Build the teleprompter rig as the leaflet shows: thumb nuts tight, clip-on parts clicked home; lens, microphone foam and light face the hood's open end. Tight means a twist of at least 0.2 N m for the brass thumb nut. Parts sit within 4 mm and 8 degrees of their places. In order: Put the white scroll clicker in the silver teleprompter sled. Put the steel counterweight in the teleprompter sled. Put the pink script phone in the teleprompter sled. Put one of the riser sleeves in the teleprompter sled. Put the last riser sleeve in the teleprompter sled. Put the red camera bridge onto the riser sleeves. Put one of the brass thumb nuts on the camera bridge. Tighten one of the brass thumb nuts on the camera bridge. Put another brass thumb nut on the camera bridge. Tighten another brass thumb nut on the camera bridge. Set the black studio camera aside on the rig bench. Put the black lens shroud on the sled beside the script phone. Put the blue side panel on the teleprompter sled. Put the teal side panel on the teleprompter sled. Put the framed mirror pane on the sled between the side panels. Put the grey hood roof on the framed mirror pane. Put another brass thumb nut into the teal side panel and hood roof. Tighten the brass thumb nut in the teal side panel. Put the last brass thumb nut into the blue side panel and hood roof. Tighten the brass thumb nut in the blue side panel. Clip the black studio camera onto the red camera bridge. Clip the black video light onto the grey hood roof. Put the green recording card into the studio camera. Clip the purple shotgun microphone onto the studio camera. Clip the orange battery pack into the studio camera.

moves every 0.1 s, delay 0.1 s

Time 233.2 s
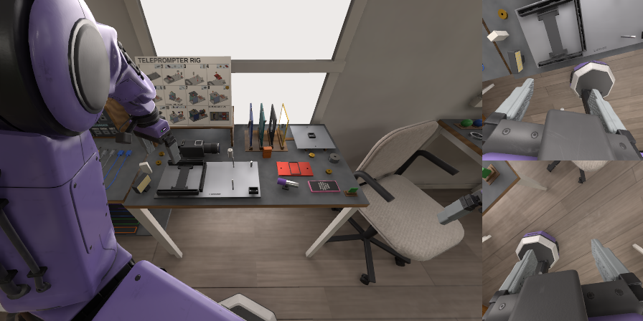C546 R638605296500600500591500459094e574517253 L436597349500600500591500460094e464505279 E525546

hold
R500497500 L500498500
R500491500e500492500 L500492500e500492500
R500483500e500483500 L500483500e500483500
R500474500e500475500 L500473500e500475499
R500468500e499471499 L500467499e500472498
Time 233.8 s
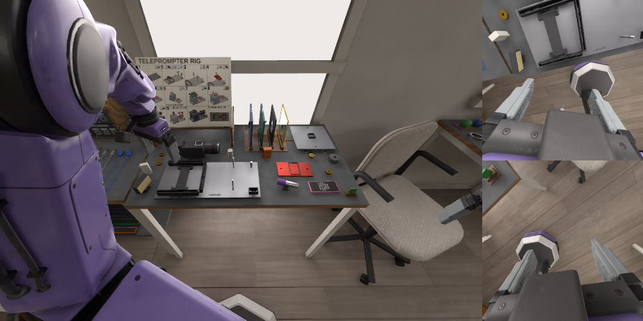C546 R638605296500600500591500459094e574517253 L436597349500600500591500460094e464505279 E525546

R500467500e499471499 L500467500e500471498
R500468500e499471499 L500469500e500471499
R500471500e500471499 L500471500e500472500
R500473500e500472500 L500473500e500472500
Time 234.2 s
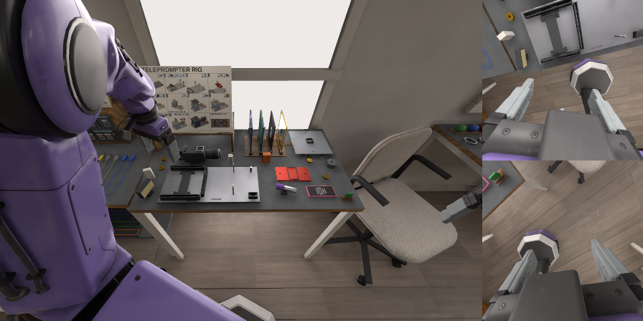C546 R638604296500600500591500459094e574516253 L436596349500600500591500460094e464505278 E525546

R500474500e500472500 L500473500e500472500
R500475499e500473501 L500475500e500472501
R500480499e501475502 L500480500e500475503
hold
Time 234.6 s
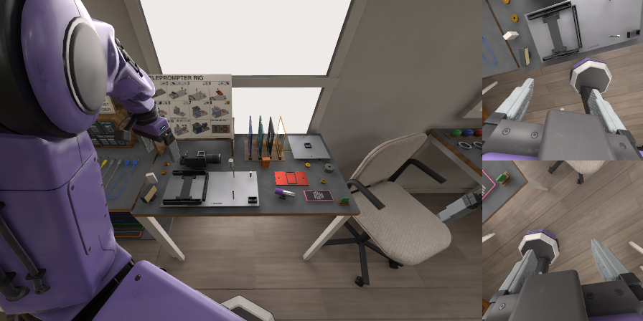C546 R638604296500600500591500459094e574517253 L436596349500600500591500460094e464505278 E525546

hold
L500499500
R500499501
hold
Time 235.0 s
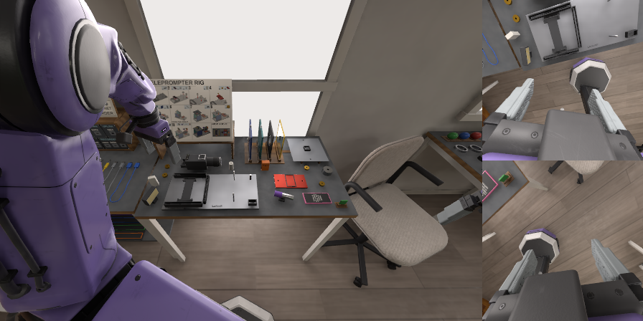C546 R638606296500600500591500459094e574517253 L436598349500600500591500460094e464505279 E525546

hold
hold
E490502
E465507
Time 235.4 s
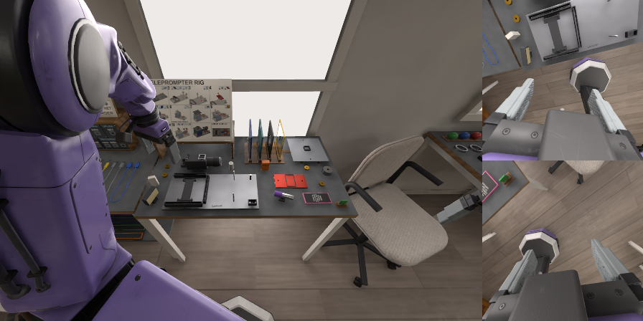C546 R638605296500600500591500459094e574517253 L436597349500600500592500460094e464505279 E525546

E435514
E414518
E413518
E435513
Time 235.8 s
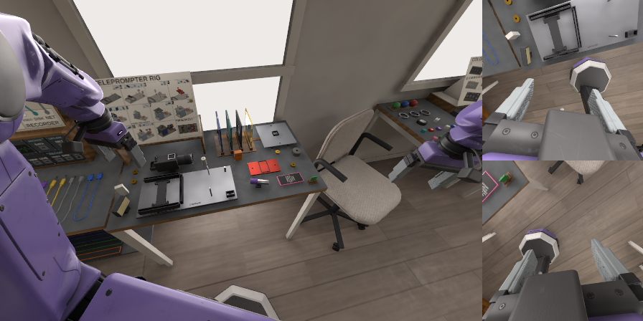C549 R617604330500600500599500484094e566516272 L408596330500600500599500484094e452504269 E510550

hold
hold
hold
hold
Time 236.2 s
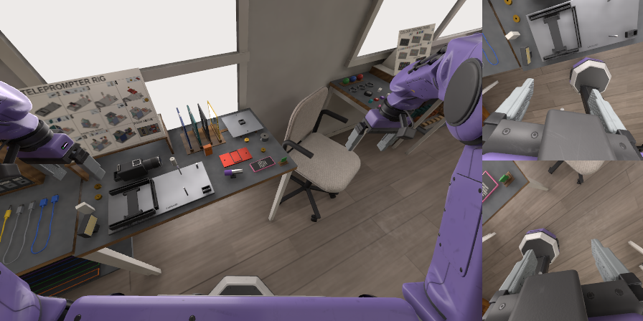C551 R598604349500600500600500501094e558515283 L392596314500600500600500501094e446503261 E500551

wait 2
L494501501500492500460
L486504502500483500460
L476513504500472500460
L468522506500463500481
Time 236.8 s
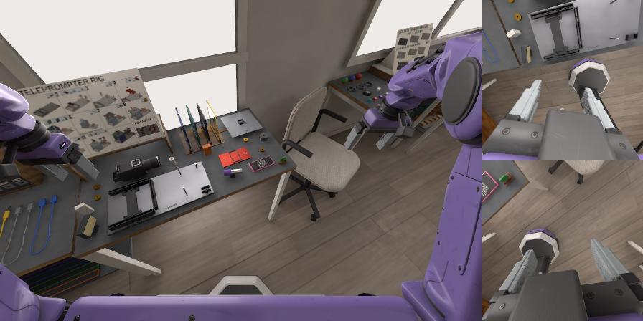C551 R598604349500600500600500501094e558515284 L391596314500600500600500508055e446504262 E500552

L463532507500457500500
L461537507500455500500
L461541507500454501500e476525541
L461542506500454501500e475529540
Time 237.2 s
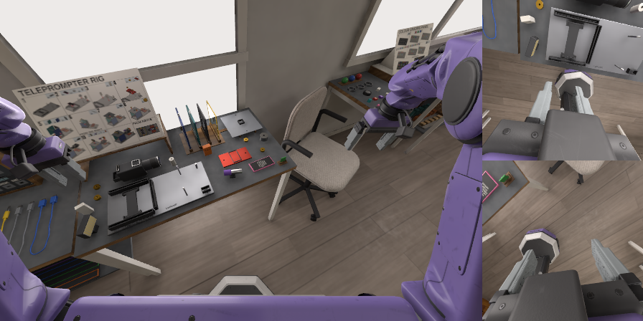C551 R598603349500600500600500501094e558515283 L378606316501600500584499555036e437510276 E500552

L461543506500454501500e473532538
L461544506501454501500e471534534
L461544507501454501500
L461544507501454501500
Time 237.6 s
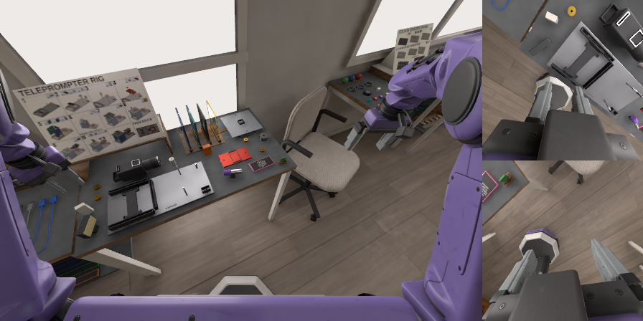C551 R598604349500600500600500501094e558515283 L367618317501600499551500586036e430518285 E500552

L461544507500454501500
L461545506500453501500
L461546506500453501500
L461548507501454501500
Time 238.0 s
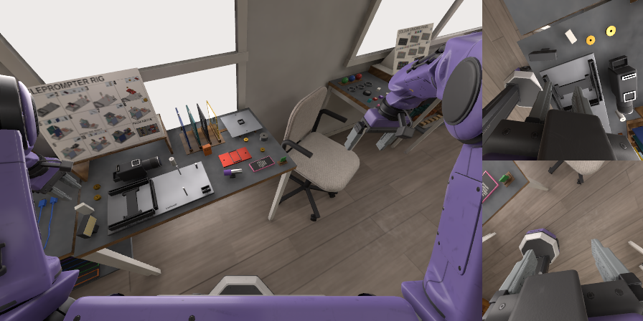C551 R598603349500600500600500501094e558515284 L355633319500600499502501600036e420531293 E500552

L461551507501454500500e466553512
L463553507501456500500
L470549505501463500500
L478541504501473501500
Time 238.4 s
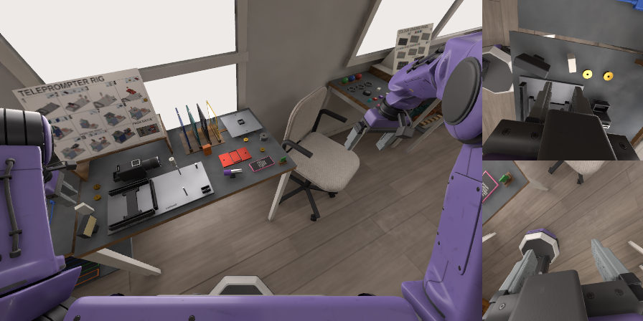C551 R598604349500600500600500501094e558515284 L342649321501600499453501588036e408548298 E500552

L488526502501485501500
L495513501501493501500
hold
L500501500
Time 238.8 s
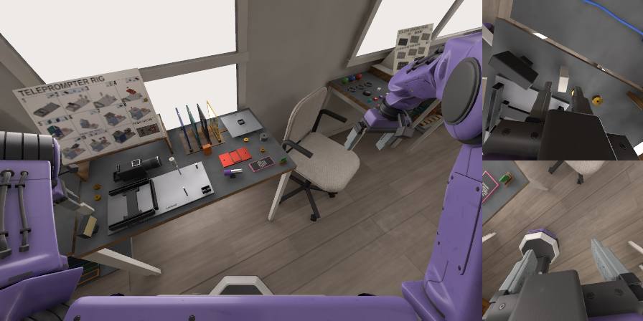C551 R598604349500600500600500501094e558515284 L337659322501600499433501574036e403558298 E500552

hold
hold
L500508500500499500500
L500515500
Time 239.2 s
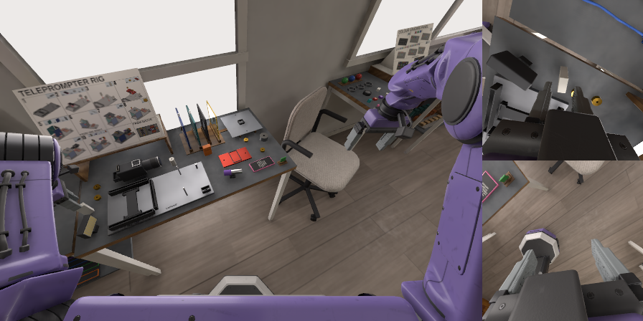C551 R598604349500600500600500501094e558515284 L337660322500600500433500574036e402558298 E500552

L500522499500498500500
L499523500
L499520500
L500515500
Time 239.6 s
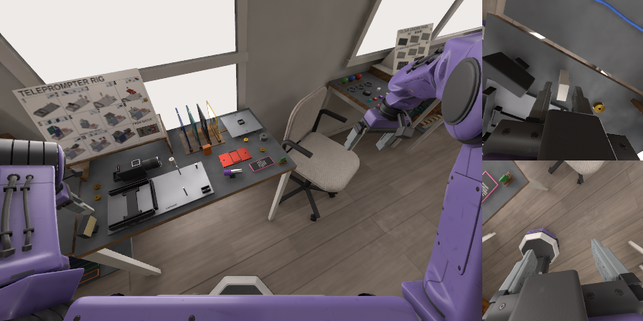C551 R598604349500600500600500501094e558515284 L336666322500600500431500573036e401562298 E500552

L500510500
L500505500501500500464
L500502500
hold
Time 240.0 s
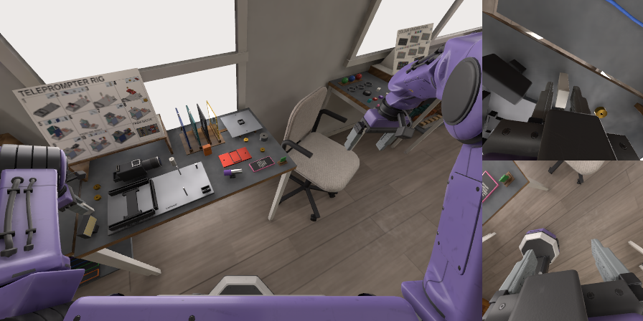C551 R598604349500600500600500501094e558515284 L336670322500600500431500573017e400566297 E500552

L500501500500500500500
hold
hold
L500499500
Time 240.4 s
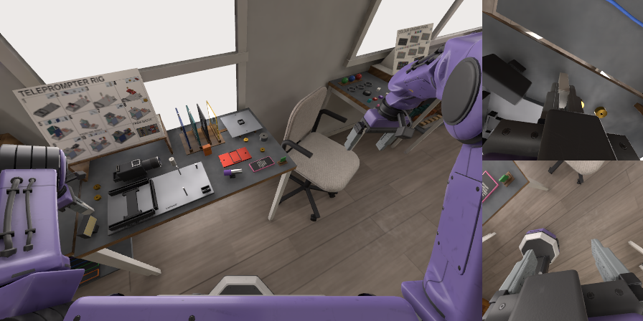C551 R598604349500600500600500501094e558515284 L336670322500600500431500573015e400566297 E500552

L501488500
L503476502500503500500e509481502
L514463510500513500500e519472506
L528459519500524500500
L541461527500535500500
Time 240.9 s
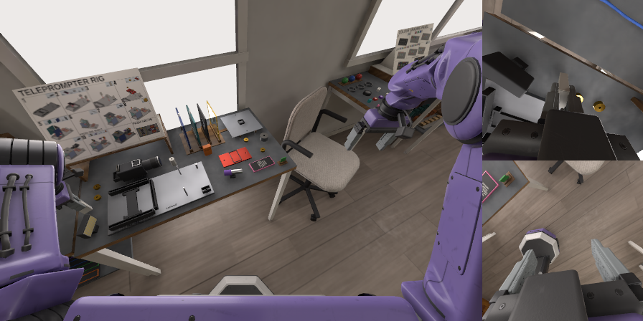C551 R598604349500600500600500501094e558515283 L338664323500600501434500575015e402561298 E500552

L547466530499540500500
L549475530499543500500
L550482528499544500500
L550487526500544500500
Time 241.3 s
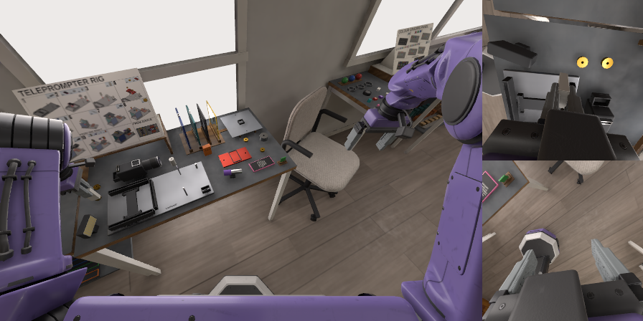C551 R598604349500600500600500501094e558515283 L351652332500600500469500595015e413550301 E500552

L551490525500543499500e531485503
L551493524500543499500
L552496521499543500500
L552499520500544500500
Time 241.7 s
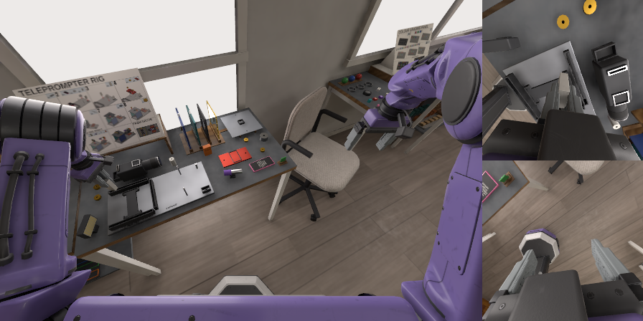C551 R598604349500600500600500501094e558515284 L367649341500600500518500598015e423545302 E500552

L553500518500544500500
L553500516500543500500
L553499514500543500500
L553499512500543500500e526492497
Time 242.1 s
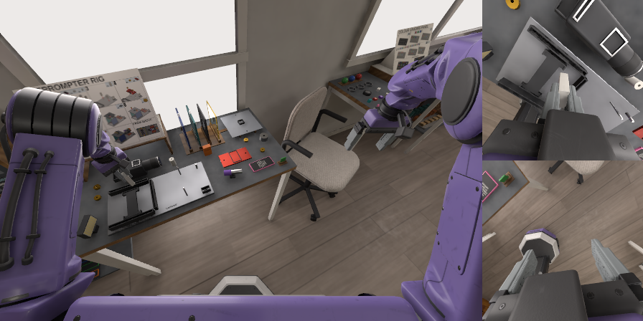C551 R598604349500600500600500501094e558515284 L384649347500600500563500578015e431541302 E500552

L554500510500544499500e525493496
L554501508499544499500
L555502506499543499500
L554501505500543500500
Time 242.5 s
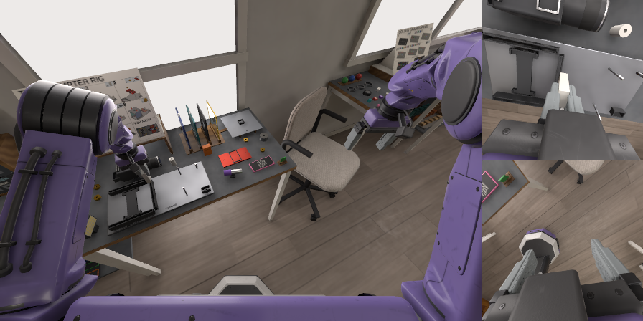C551 R598604349500600500600500501094e558515283 L401648351500600500592500539015e440538301 E500552

L555501503500543500500
L556502501500543500500
L556502499500543500500
L556502497500543499500
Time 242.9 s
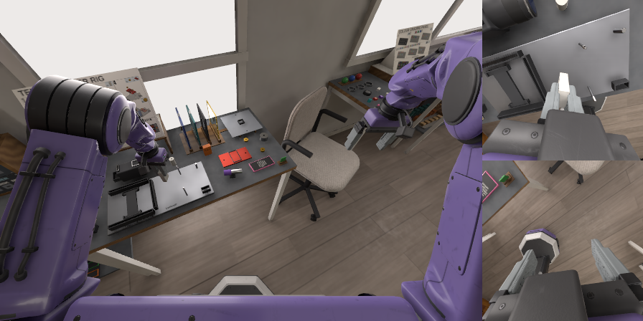C551 R598603349500600500600500501094e558515283 L419649353500600500600500492015e447536299 E500552

L556502495500544499500e513492493
L557502494500544499500e508492494
L557504491500544500500e506493495
L558508490500543500500e507498497
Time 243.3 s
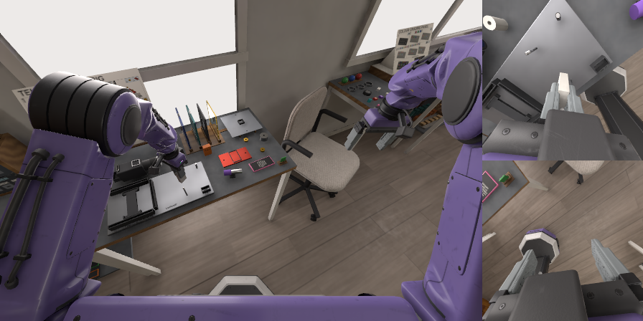C551 R598604349500600500600500501094e558515283 L437650352500600500584500445015e451533296 E500552

L556514489500541500500e506503500
L544521491500532500500e504510505
L528525494500520499500e502514508
L513520497500510499500
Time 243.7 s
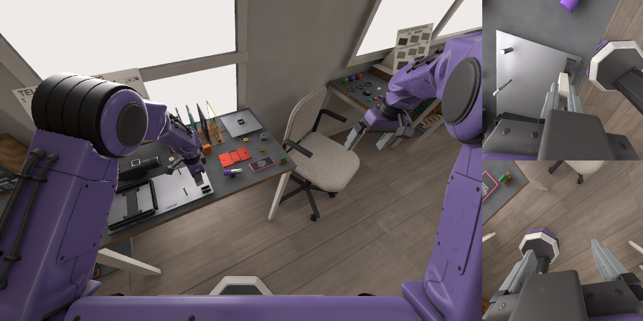C551 R598604349500600500600500501094e558515284 L455653349499600500551500414015e453534296 E500552

L505512499
hold
L500501499
hold
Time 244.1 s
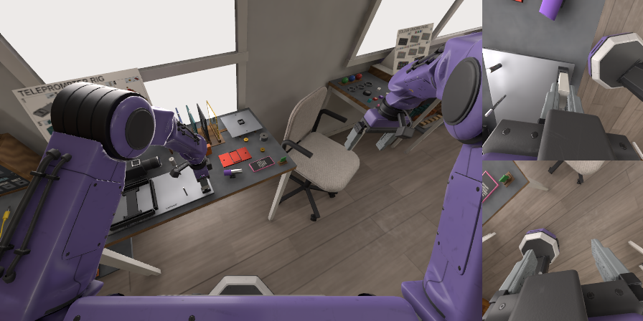C551 R598604349500600500600500501094e558515283 L459659348500600500543500410015e454537298 E500552

hold
L499502501
L499504501500499501500
L499506501
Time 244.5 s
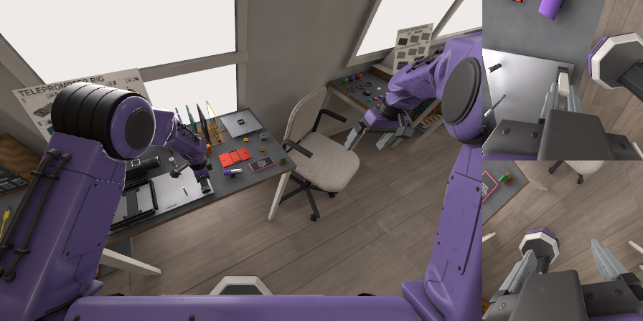C551 R598604349500600500600500501094e558515284 L458659348500600500543500410015e454537298 E500552

L500507501
L500506501
L500506500
hold
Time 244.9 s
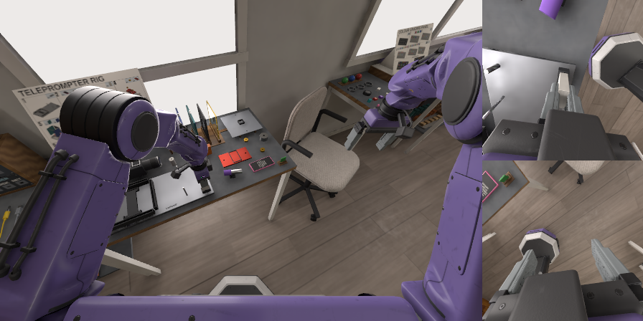C551 R598604349500600500600500501094e558515284 L458661349499600500544500410015e454539299 E500552

hold
hold
hold
L500505500
L500510500
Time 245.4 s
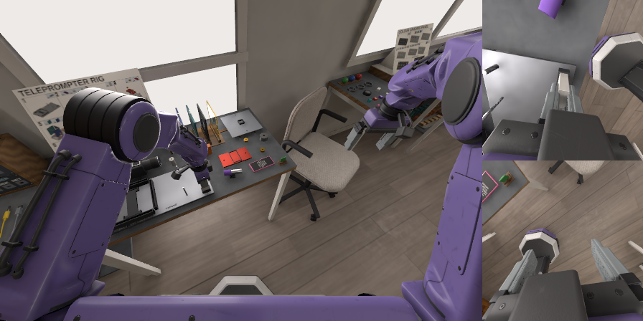C551 R598604349500600500600500501094e558515284 L458662349499600500544500410015e455540299 E500552

L500512500
L500510500
hold
L500502500500500500514
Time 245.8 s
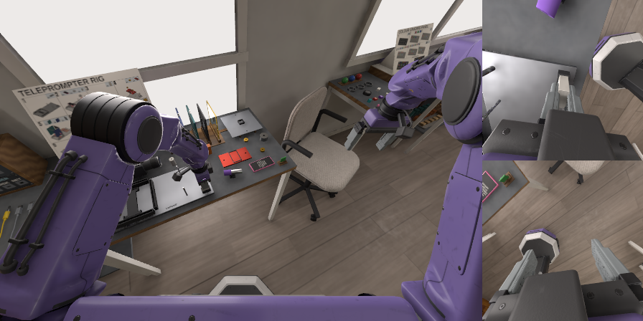C551 R598604349500600500600500501094e558515283 L458665348499600500544500410015e455542300 E500552

hold
hold
hold
L500498500
L500488500
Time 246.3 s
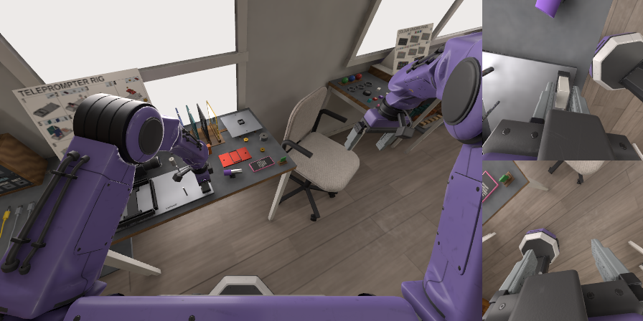C551 R598604349500600500600500501094e558515284 L458666349499600500544500410029e455542300 E500552

L500475500
L500458500
L500447499
L500447499
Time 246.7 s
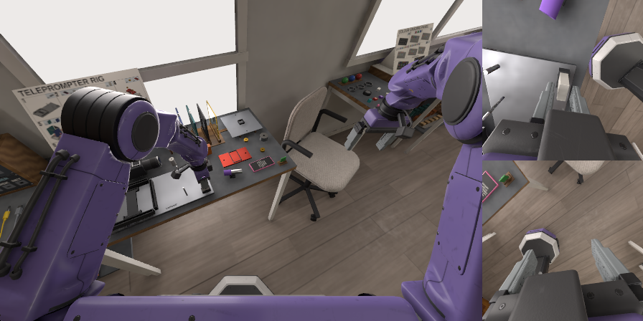C551 R598604349500600500600500501094e558515283 L458660349499600500544500410029e454538298 E500552

L499456499
L499472500
hold
hold
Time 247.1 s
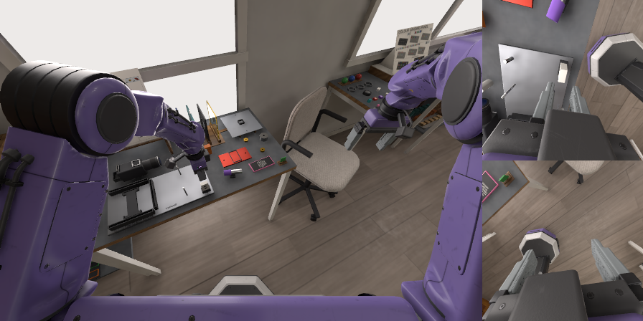C551 R598604349500600500600500501094e558515284 L458645349499600500544500410029e453528292 E500552

hold
hold
hold
B500500503
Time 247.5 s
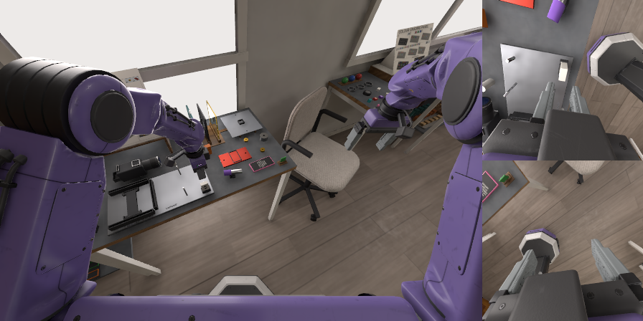C551 R598604349500600500600500501094e558515283 L458643349499600500544500410029e453527292 E500552

B501500511
B502500524
R498500501 L499500500 B503500538
L498501500 B503500550
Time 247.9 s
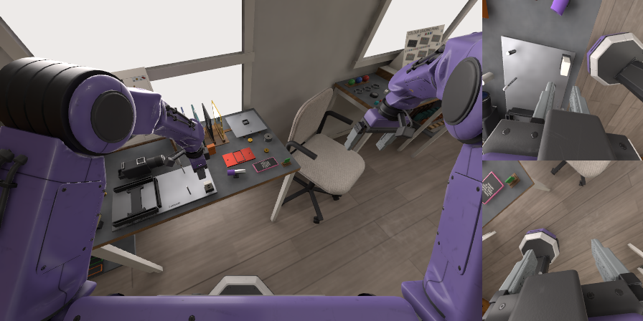C551 R598604349500600500600500501094e558515283 L458643349499600500544500410029e453527292 E500552

B504500559
R498499500 L498500499 B505500567
R499499500 B506500574
R499500501 B506500579
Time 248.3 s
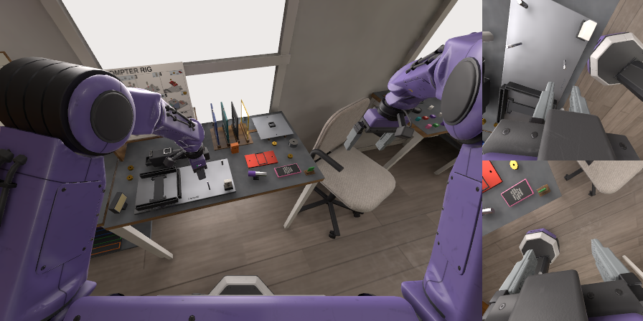C551 R598604349500600500600500501094e559515282 L458643348499600500544500410029e455527293 E500552

L499500500 B506500581
B506500581
R499499499 B506500579
B505500574
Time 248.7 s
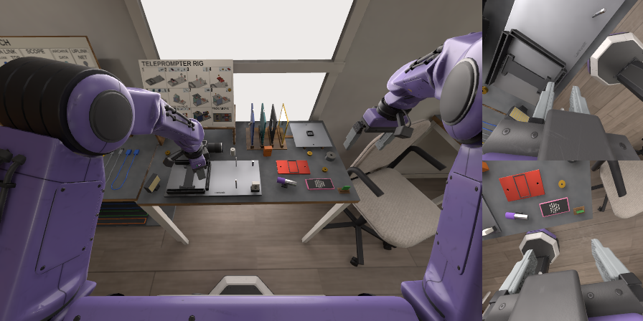C551 R597604350500600500600500501094e560515281 L458644348499600500544500410029e455527292 E500552

B505500567
B505500558
R501500499 B504500548
B503500537
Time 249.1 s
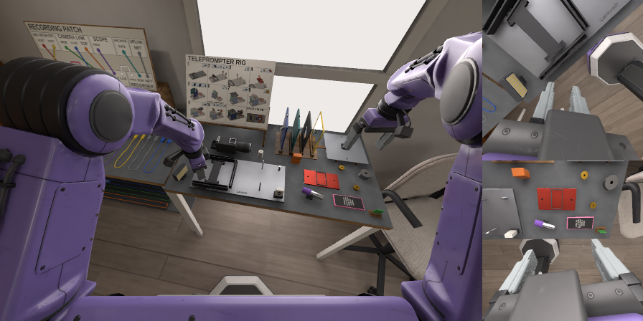C551 R597604350500600500600500501094e559515282 L458644348499600500544500410029e454527292 E500552

R502500499 B502500524
R502500498 L502499499
R503500498 B508500496
L503499500 B522500483
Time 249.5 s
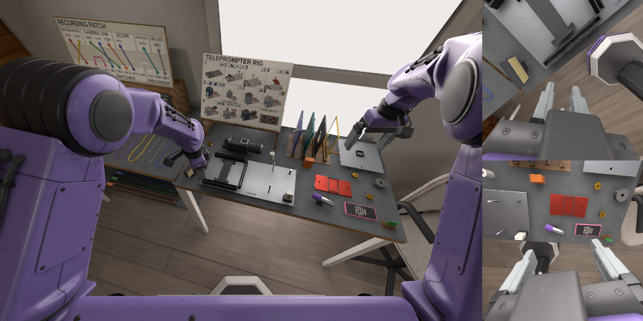C551 R598603350500600500600500501094e558515284 L458643349500600500544500410029e453527292 E500552

B538499471
R502504506 B550499464
B555498461
L501502503 B553498462
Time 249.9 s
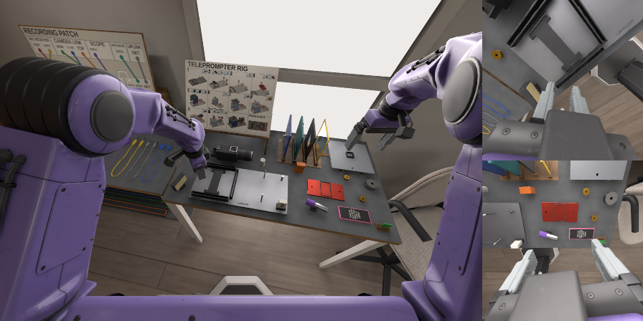C551 R598604349500600500600500501094e557515282 L458643349499600500544500410029e452527289 E500552

B544499467
B529500480
B512500491
R497496495 L497498495
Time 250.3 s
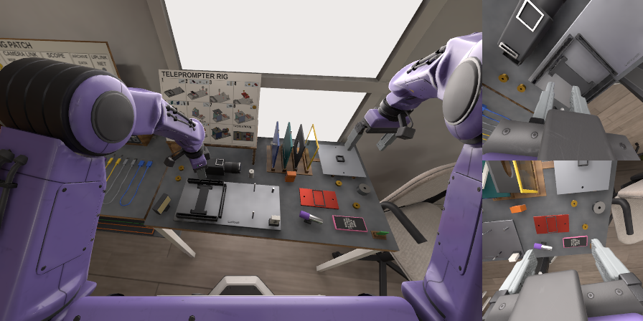C552 R598604349500600499600500501094e557515281 L458644348499600499544499410029e452527289 E500551

L497498496
hold
hold
hold
